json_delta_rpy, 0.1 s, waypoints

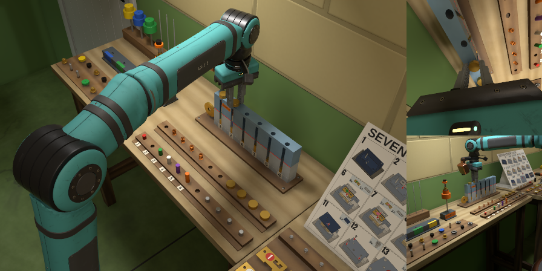R 709 10 138, 0 0 -100, -91 42 0, 24. Camera -64 -468 885, 57 44 -70, 60 -80 -1

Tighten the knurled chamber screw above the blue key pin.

{"arm": {"position": {"x": 0.1, "y": 0.1, "z": 0.4}, "rotation": {"roll": 0.0, "pitch": 0.1, "yaw": 0.4}, "grip": 0.31}}
